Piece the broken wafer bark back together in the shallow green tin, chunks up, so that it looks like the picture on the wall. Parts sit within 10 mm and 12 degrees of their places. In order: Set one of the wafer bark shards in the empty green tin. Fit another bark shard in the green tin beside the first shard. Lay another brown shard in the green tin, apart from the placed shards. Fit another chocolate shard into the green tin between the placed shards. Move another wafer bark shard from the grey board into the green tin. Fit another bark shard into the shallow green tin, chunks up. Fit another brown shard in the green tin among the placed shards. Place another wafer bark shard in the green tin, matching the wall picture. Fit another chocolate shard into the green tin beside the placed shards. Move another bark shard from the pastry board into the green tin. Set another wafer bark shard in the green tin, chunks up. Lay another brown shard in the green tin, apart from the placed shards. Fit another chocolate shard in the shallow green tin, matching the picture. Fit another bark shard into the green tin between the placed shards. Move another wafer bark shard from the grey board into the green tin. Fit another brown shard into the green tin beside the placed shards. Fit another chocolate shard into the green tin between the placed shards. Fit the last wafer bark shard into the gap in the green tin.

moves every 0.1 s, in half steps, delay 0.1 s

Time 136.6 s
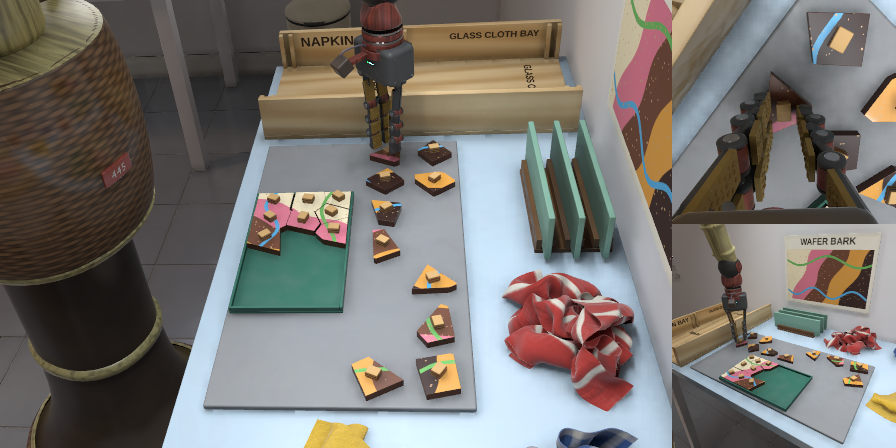C540 R508682521499600500559500420022e457520515

hold
hold
R498496499501500498489
hold
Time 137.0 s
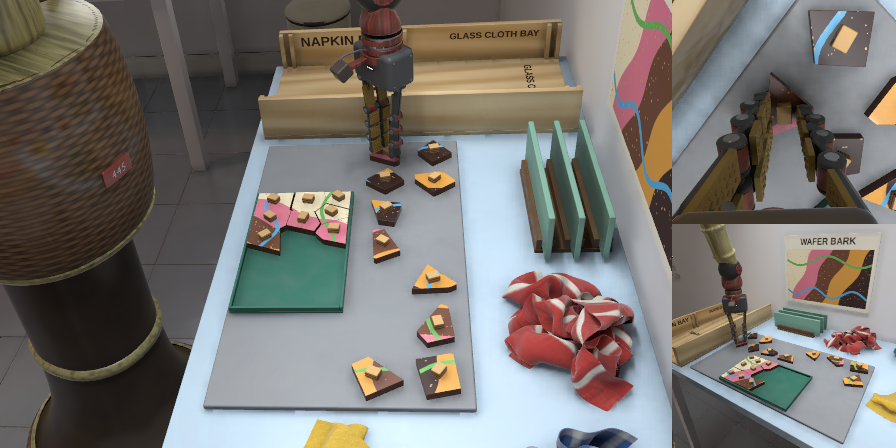C540 R508683521500600500559500419022e458522515

hold
R497496500
hold
hold
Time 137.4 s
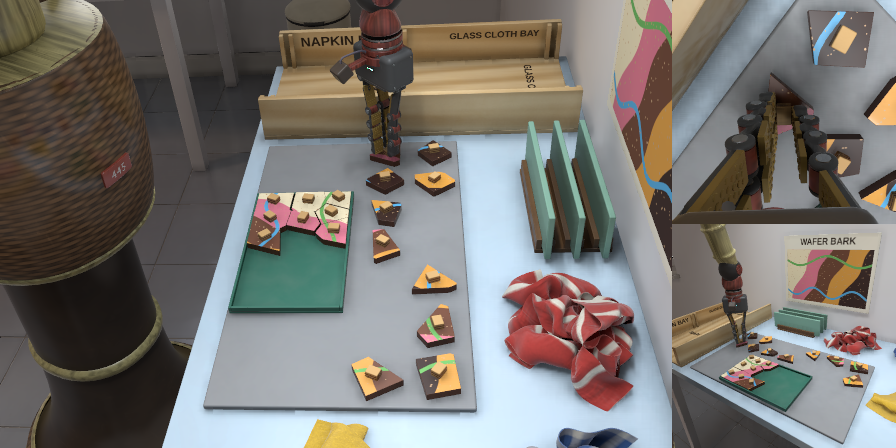C540 R508684521500600501559500419013e458522514

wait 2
R498482499
R497466497498502499500
R494456492498510499500
R483458486500522500500
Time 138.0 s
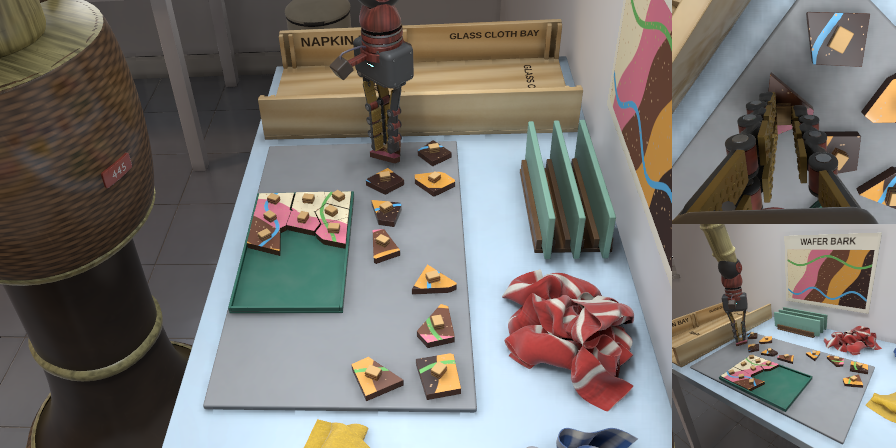C540 R508680521501600500558500419013e456517514

R478464473500542500500
R471474464502562501500
R463486454502578501500
R457492449500588500500
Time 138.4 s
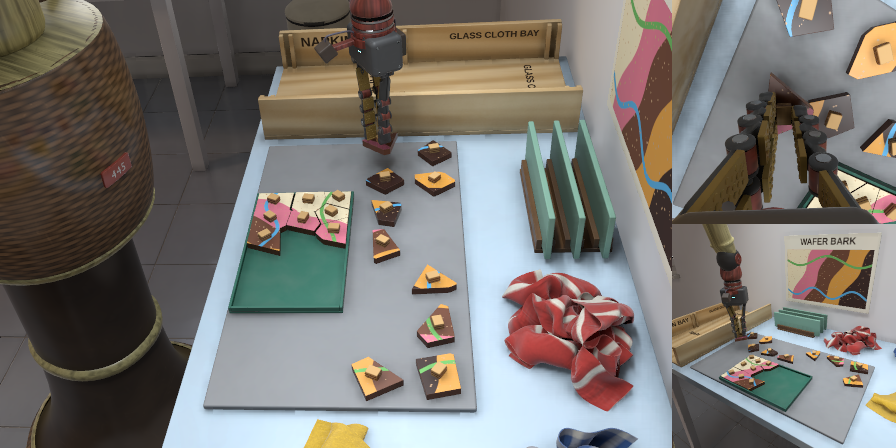C540 R503674515500600500528500404013e452512510

R454496447500592500500
R457496446500592500500
R455498445500592500500
R455496445500592500500
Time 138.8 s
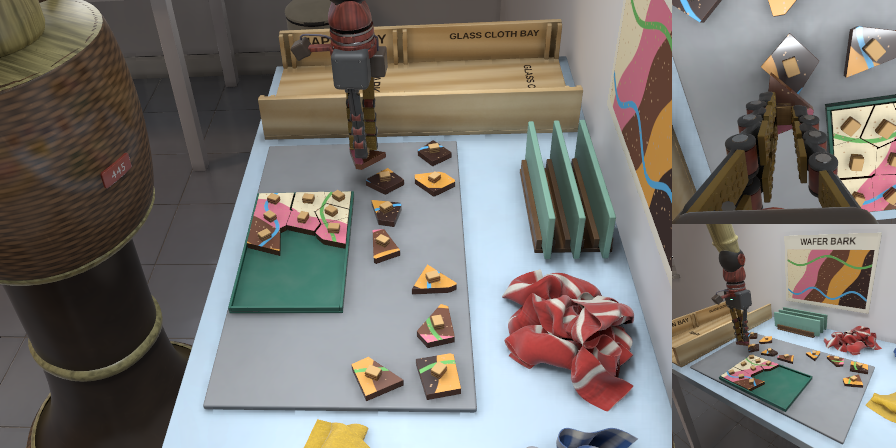C540 R496673506501600500472501404013e450509504

R455496445500592500500
R457496446500594500500
R454498447500594503500
R457496446500592500500
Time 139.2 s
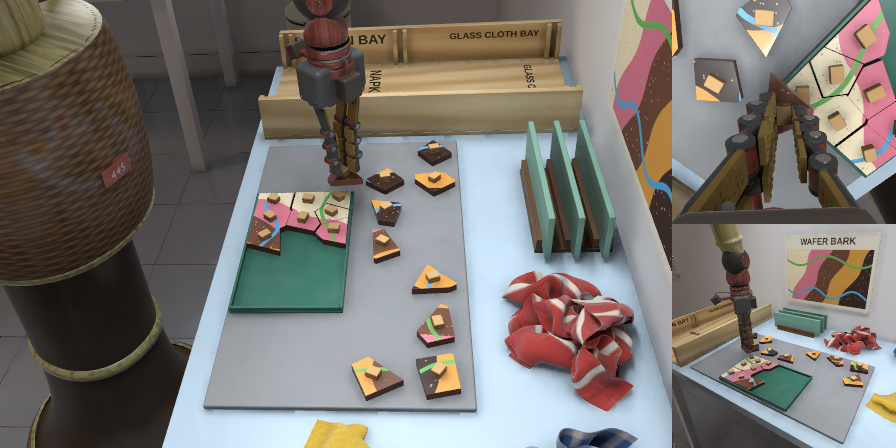C540 R487674495501600500419501441013e447507497

R457496446500592500500
R454498447500592500500
R457496446500592500500
R457496446500590500500
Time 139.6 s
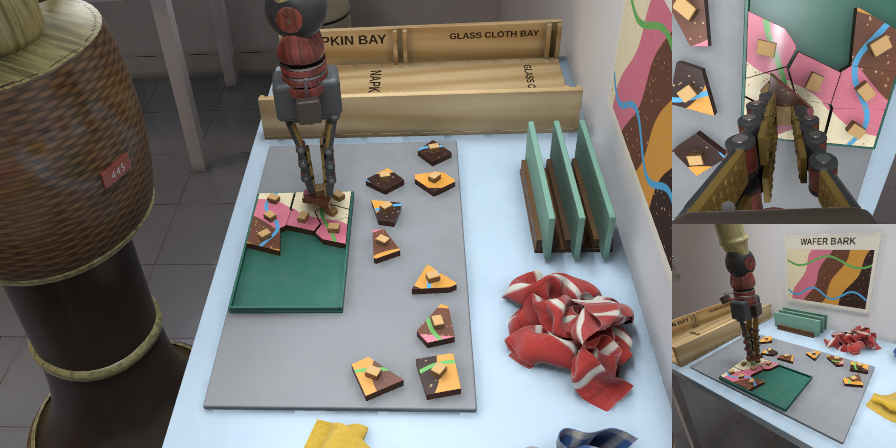C540 R479674484500600501400500503013e443506489

R460498452499582502500
R466500460499570502500
R475504471500552500500
R481512479500536500500
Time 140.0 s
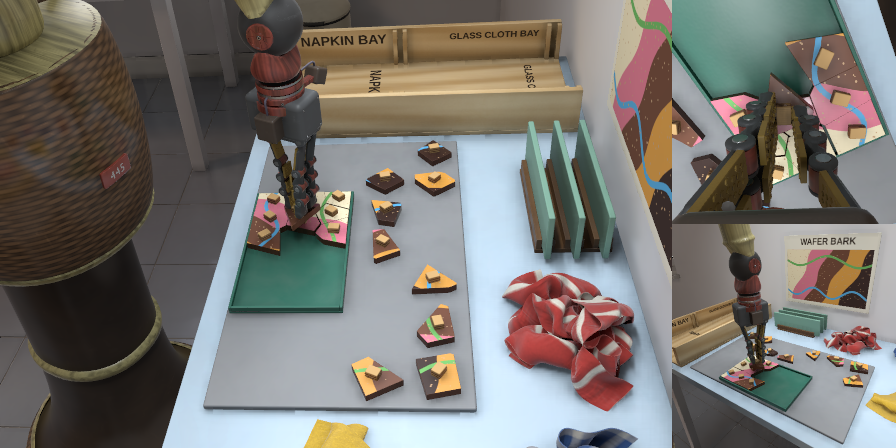C540 R470674473500600500421500561013e440505481

R488520490500520500500
R494524495500510500500
R497516497
hold
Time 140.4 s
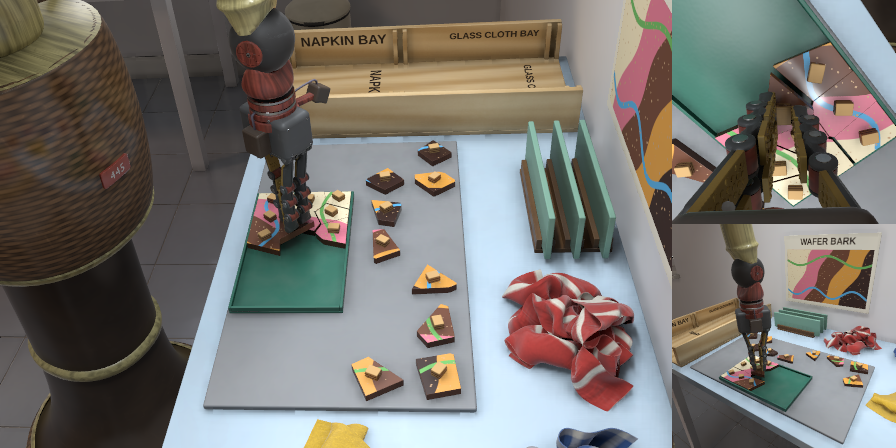C540 R469678471500600501430500571013e441509479

Re513500501
hold
hold
hold
